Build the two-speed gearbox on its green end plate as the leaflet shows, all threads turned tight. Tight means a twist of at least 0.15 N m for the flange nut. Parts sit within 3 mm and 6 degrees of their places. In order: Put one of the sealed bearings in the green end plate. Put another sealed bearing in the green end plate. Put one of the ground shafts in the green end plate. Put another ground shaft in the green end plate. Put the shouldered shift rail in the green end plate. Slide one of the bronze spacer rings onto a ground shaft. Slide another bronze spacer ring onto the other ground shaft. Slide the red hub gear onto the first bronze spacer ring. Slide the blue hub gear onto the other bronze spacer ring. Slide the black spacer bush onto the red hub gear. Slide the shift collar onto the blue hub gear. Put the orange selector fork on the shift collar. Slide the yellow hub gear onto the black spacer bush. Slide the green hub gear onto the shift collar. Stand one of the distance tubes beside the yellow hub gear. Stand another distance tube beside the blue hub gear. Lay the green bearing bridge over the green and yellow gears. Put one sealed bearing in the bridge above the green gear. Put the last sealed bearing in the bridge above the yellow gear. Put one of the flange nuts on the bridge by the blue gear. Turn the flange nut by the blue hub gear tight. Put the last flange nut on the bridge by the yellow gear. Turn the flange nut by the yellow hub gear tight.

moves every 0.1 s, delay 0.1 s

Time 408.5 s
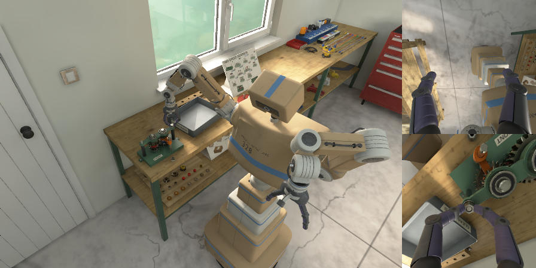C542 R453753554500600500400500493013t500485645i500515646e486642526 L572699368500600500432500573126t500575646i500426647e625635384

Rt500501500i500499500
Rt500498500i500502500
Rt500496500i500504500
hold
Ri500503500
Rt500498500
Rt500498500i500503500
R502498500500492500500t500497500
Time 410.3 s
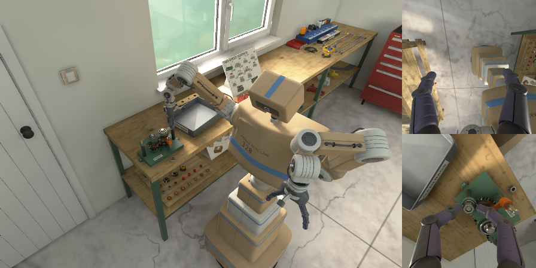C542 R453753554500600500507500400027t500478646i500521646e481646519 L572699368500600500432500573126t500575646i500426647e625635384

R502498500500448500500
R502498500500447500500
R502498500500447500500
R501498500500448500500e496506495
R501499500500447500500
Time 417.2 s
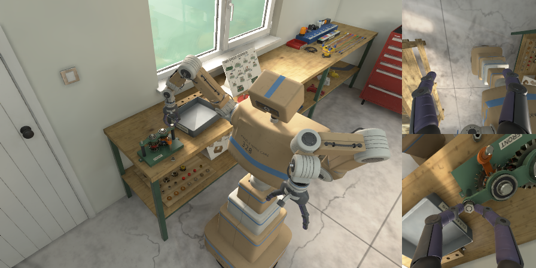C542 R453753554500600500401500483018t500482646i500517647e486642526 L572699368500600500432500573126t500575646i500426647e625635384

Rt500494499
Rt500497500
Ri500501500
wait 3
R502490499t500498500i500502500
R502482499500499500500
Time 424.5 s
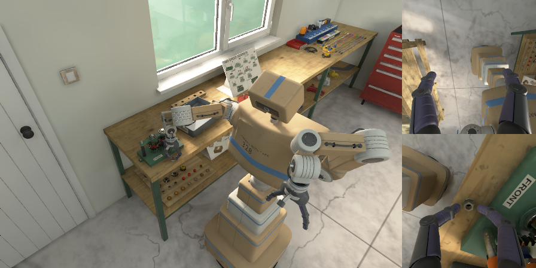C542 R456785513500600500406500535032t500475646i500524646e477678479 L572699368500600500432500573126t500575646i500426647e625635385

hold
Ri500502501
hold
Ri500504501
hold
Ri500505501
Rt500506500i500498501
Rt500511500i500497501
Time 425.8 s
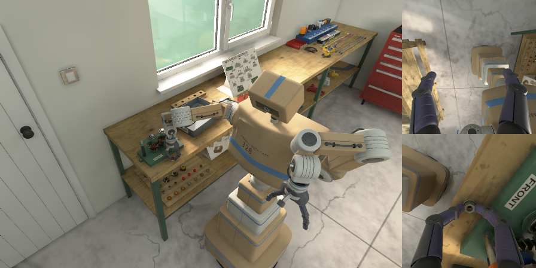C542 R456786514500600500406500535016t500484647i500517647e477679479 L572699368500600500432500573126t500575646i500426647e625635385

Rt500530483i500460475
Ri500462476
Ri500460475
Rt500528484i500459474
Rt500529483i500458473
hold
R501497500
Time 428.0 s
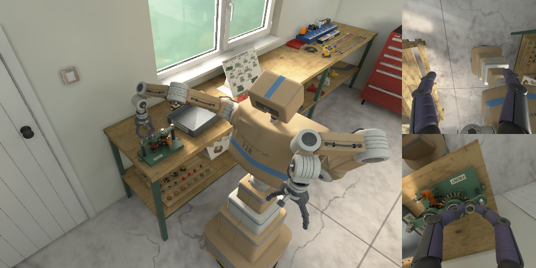C542 R418746518501600500406501466012t500487645i500516646e471663504 L572699368500600500432500573126t500575646i500426647e625635384

R487495501499492501500
R494496500499496502500
R497497500500498501500
hold
hold
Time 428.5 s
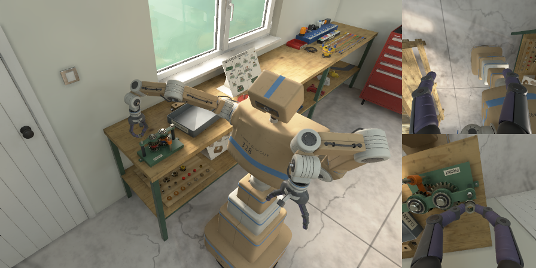C542 R411744519500600500412500453012t500487645i500516646e467667513 L572699368500600500432500573126t500575646i500426647e626635384

R502498500
hold
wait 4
R503498500
hold
hold
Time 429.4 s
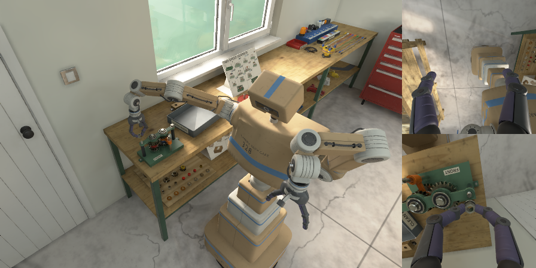C542 R411744519500600500412500453012t500487645i500516646e467667513 L572699368500600500432500573126t500575646i500426647e625635385

hold
R504502497
R506506494
R507510493
R506511494
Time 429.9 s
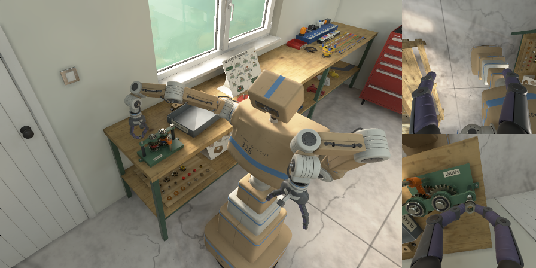C542 R412746517500600500412500453012t500487645i500516646e467667511 L572699368500600500432500573126t500575646i500426647e625635385

R504510497
R502507500
R502505501
R502504500
R502504499t500528484i500458471
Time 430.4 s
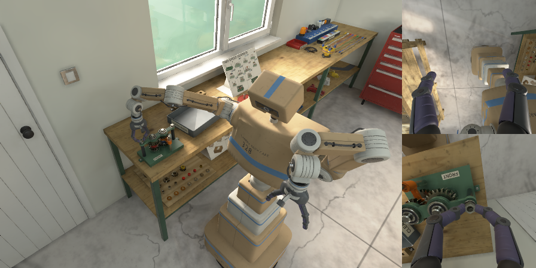C542 R412751516500600500411500453012t500487645i500516646e467669507 L572699368500600500432500573126t500575646i500426647e625635385

R503502499
hold
Rt500529483i500457471
hold
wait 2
R503500499500513499500
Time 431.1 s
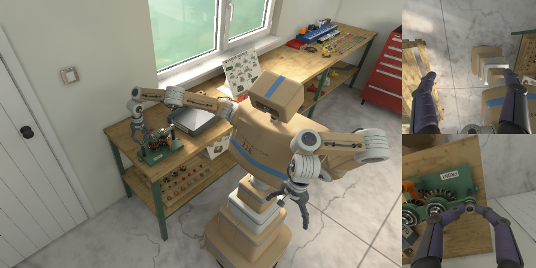C542 R412752516499600500411499454012t500487645i500516646e467670506 L572699368500600500432500573126t500575646i500426647e625635384

R503500499500528499500
R503500500500540500500
R503501500500547500500
R503500500500550499500
R502500500499550499500
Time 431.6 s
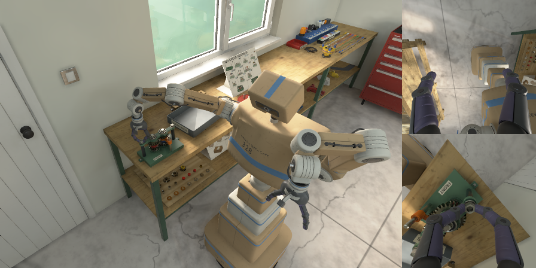C542 R412752516499600500401499515012t500487645i500516646e468667506 L572699368500600500432500573126t500575646i500426647e625635385

R502500500499551499500
R503500501500550499500
R503501501500551499500e502492508
R503501501500551499500
R503500501499550500500
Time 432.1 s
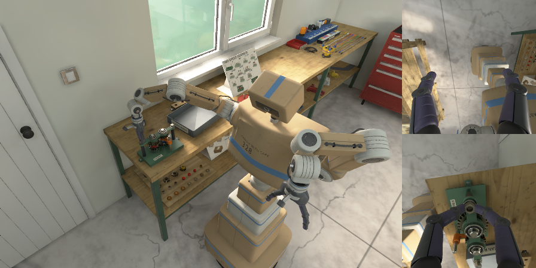C542 R412752516499600500455500589012t500487645i500516646e470663509 L572699368500600500432500573126t500575646i500426647e625635384

R503500502499550500500e500500503
R503501502499551499500
R503501501499550499500e498503501
R504500501499550500500
R504500502500551500500t500530482i500457470e499502500
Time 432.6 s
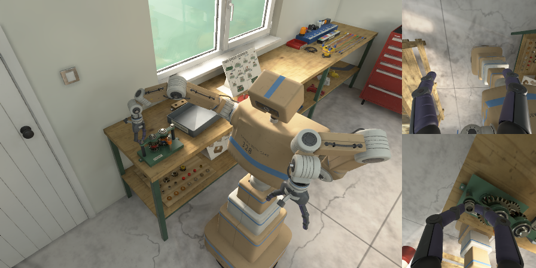C542 R412752516499600500544500590012t500486645i500515646e470661511 L572699368500600500432500573126t500575646i500426647e626635384

R504500502499552499500e499504499
R504500501499550500500e498503500
R504500501499550500500t500532481i500457469e498502500
R504500501499551500500e498503500
R504500501500550499500e499502500
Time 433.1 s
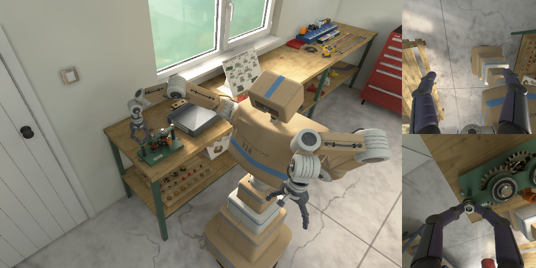C542 R412752516499600500599501516012t500486645i500515645e470661511 L572699368500600500432500573126t500575646i500426647e626635384

R504500501500550499500e499502500
R504500501500552500500e499502500
R505500501500550500500e499502499
R505500501500551500500e499502499
R504500500500551500500e499502499
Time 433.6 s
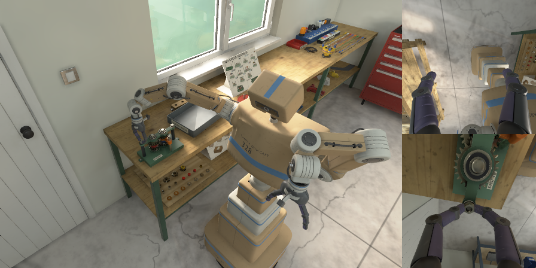C542 R412752516499600500571500430012t500486645i500515645e470661511 L572699368500600500432500573126t500575646i500426647e626635384

R505500500500550500500e498503499
R505500500500551500500e498503499
R504500500500551500500e499502500
R504500500500549499500e499502500
R504500500500543499500e499501502
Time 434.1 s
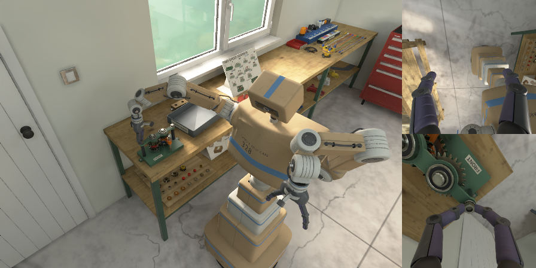C542 R412753516499600500486500401012t500486645i500515646e471661512 L572699368500600500432500573126t500575646i500426647e626635384

R504500500500535500500e499500502
R504500500500520500500
hold
hold
Rt500525487i500464479
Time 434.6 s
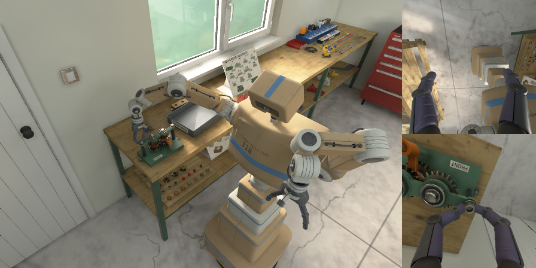C542 R412753516499600500447499415012t500486645i500515646e471660513 L572699368500600500432500573126t500575646i500426647e626635384

Rt500509497i500486495
Rt500499500i500501500
Rt500497500i500503500
Rt500495500i500505500
Ri500503500
hold
Rt500498500
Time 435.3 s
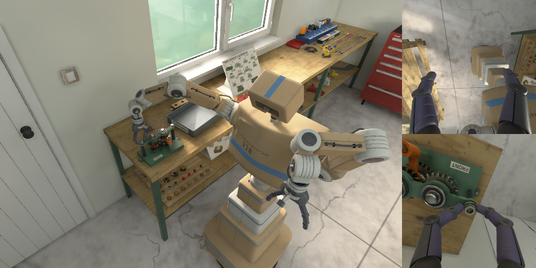C542 R413753516500600500447500415023t500481646i500520646e471660512 L572699368500600500432500573126t500575646i500426647e625635384

R502498500500498500500t500498500
R502498500500486500500t500497500
R501498500500472500500i500501500
R501498500500460500500
R501498500500451500500
R501498500500449500500
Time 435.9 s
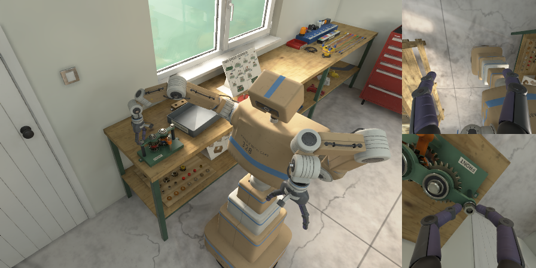C542 R413753516500600500474500404026t500478646i500521646e470662511 L572699368500600500432500573126t500575646i500426647e625635384

R502498499500449500500
R502498500500449500500
R502498500500448500500
R502498500500448501500
R502498500500448501500
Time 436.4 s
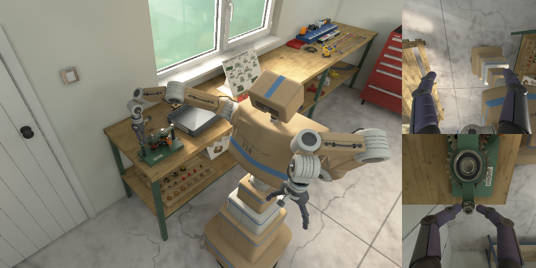C542 R413753516500600500572500430027t500478646i500521646e468666508 L572699368500600500432500573126t500575646i500426647e626635384

R501497500500448500500
R501498500500449500500
R502499500500450500500e497508499
R502498500501449500500e498504500
R502497500500449500500e500501501
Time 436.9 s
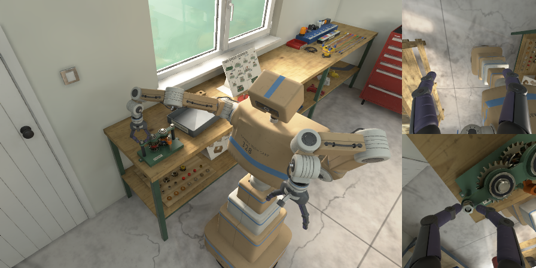C542 R412753516500600500598500521027t500478646i500521646e466671506 L572699368500600500432500573126t500575646i500426647e626635384

R502498500500448500500e499501502
R502498500500449500500e499502501
R502498500500448500500e500501500
R502498500500448500500e500501500
R502498500500447500500e500500501
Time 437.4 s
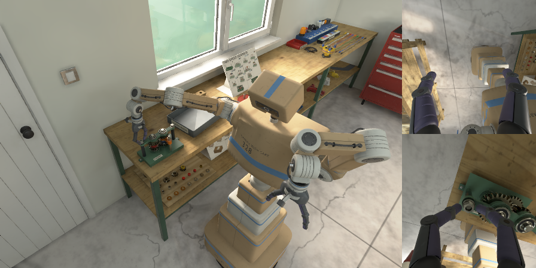C542 R412753516500600500537500593027t500478646i500521646e466671506 L572699368500600500432500573126t500575646i500426647e626635384

R502498500500449500500
R502498500500447500500e500501500
R501498500500448501500
R501497499500448500500e500500501
R502498500500448500500e500499502
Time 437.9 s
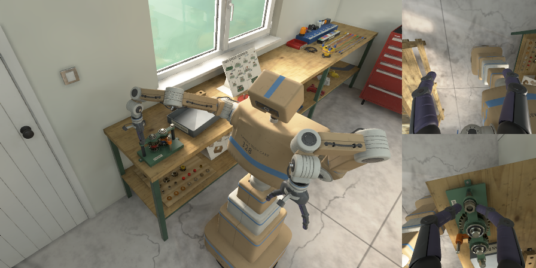C542 R412752516500600500443500582027t500478646i500521646e466671506 L572699368500600500432500573126t500575646i500426647e626635384

R502498500500450500500e500500501
R502498500500455500500e500501501
R502498500500464500500
R502498500500480500500
R502498500500494500500
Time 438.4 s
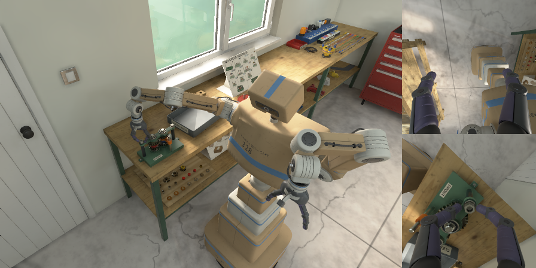C542 R412752516500600500401500510027t500478646i500521646e466671506 L572699368500600500432500573126t500575646i500426647e625635384

hold
hold
Rt500504501i500496501
hold
Rt500504500
Rt500506500i500494500
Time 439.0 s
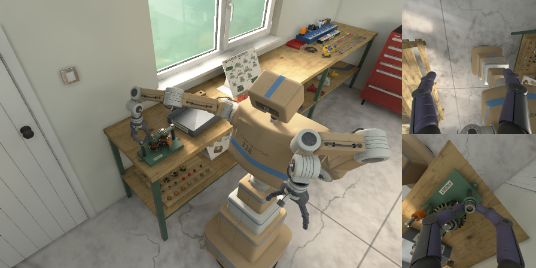C542 R412752516500600500400500505022t500480646i500519647e466671506 L572699368500600500432500573126t500575646i500426647e625635384

Rt500504499i500494498
Rt500514494i500479491
Rt500522488i500466480
Rt500524486i500463477
R502498500500502501500t500527484i500459473
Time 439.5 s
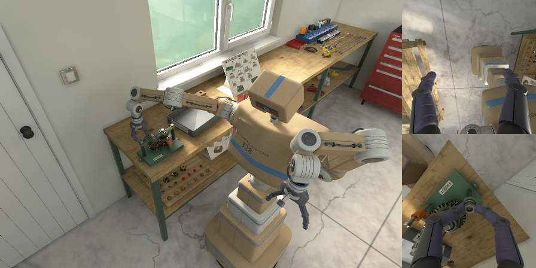C542 R412752516500600500400500505013t500486645i500516646e466672506 L572699368500600500432500573126t500575646i500426647e626635384

R502497500500514501500t500529483i500457470
R502497500500528500500t500529482i500456469e502493504
R502497500500540500500
R502497500500547500500
R502497500500551500500
